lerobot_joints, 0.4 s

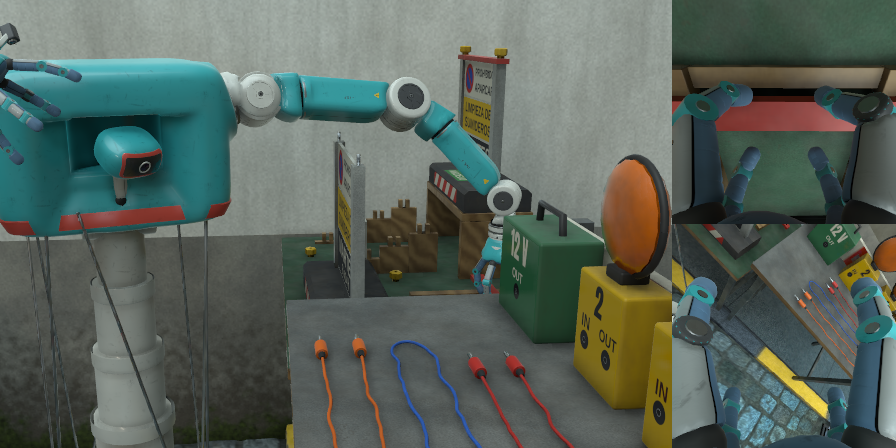R joints 61 67 -22 131 112 -66 91, 340 -118 1185, 13 78 -61, 98 -19 -3, 126, tips 0 -73 123, 72 0 123, 0 72 123, -72 0 123. L joints 20 91 -79 56 -43 45 -23, 198 771 749, 0 0 -100, 88 47 0, 69, tips 0 41 123, 42 0 123, 0 -41 123, -41 0 123. Torso joints 452. Base. Camera 1468 -127 1300, -90 36 -25, 38 93 0
{"right_j1.pos": 61.3, "right_j2.pos": 67.3, "right_j3.pos": -21.8, "right_j4.pos": 131.3, "right_j5.pos": 111.6, "right_j6.pos": -66.1, "right_j7.pos": 91.0, "right_grip.pos": 100, "right_thumb_x.pos": 0.0, "right_thumb_y.pos": -72.6, "right_thumb_z.pos": 123.2, "right_index_x.pos": 72.4, "right_index_y.pos": 0.0, "right_index_z.pos": 123.3, "right_middle_x.pos": 0.0, "right_middle_y.pos": 72.4, "right_middle_z.pos": 123.3, "right_ring_x.pos": -72.4, "right_ring_y.pos": 0.0, "right_ring_z.pos": 123.3, "left_j1.pos": 19.6, "left_j2.pos": 90.7, "left_j3.pos": -79.0, "left_j4.pos": 55.9, "left_j5.pos": -42.6, "left_j6.pos": 44.7, "left_j7.pos": -22.5, "left_grip.pos": 55, "left_thumb_x.pos": 0.0, "left_thumb_y.pos": 41.2, "left_thumb_z.pos": 123.0, "left_index_x.pos": 42.0, "left_index_y.pos": 0.0, "left_index_z.pos": 123.5, "left_middle_x.pos": 0.0, "left_middle_y.pos": -41.2, "left_middle_z.pos": 123.3, "left_ring_x.pos": -41.4, "left_ring_y.pos": 0.0, "left_ring_z.pos": 123.4, "t1.pos": 452.1, "forward.pos": 0.0, "left.pos": 0.0, "turn_left.pos": 0.0}

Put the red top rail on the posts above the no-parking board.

{"right_j1.pos": 61.3, "right_j2.pos": 67.4, "right_j3.pos": -21.8, "right_j4.pos": 131.2, "right_j5.pos": 111.6, "right_j6.pos": -66.1, "right_j7.pos": 91.0, "right_grip.pos": 100, "right_thumb_x.pos": 0.0, "right_thumb_y.pos": -72.5, "right_thumb_z.pos": 123.2, "right_index_x.pos": 72.3, "right_index_y.pos": 0.0, "right_index_z.pos": 123.3, "right_middle_x.pos": 0.0, "right_middle_y.pos": 72.3, "right_middle_z.pos": 123.3, "right_ring_x.pos": -72.3, "right_ring_y.pos": 0.0, "right_ring_z.pos": 123.3, "left_j1.pos": 19.8, "left_j2.pos": 87.0, "left_j3.pos": -80.1, "left_j4.pos": 51.7, "left_j5.pos": -41.4, "left_j6.pos": 44.3, "left_j7.pos": -24.1, "left_grip.pos": 43, "left_thumb_x.pos": 0.0, "left_thumb_y.pos": 33.8, "left_thumb_z.pos": 122.9, "left_index_x.pos": 33.3, "left_index_y.pos": 0.0, "left_index_z.pos": 123.2, "left_middle_x.pos": 0.0, "left_middle_y.pos": -32.6, "left_middle_z.pos": 123.0, "left_ring_x.pos": -32.7, "left_ring_y.pos": 0.0, "left_ring_z.pos": 123.1, "t1.pos": 451.6, "forward.pos": 0.1, "left.pos": 0.0, "turn_left.pos": 0.0}
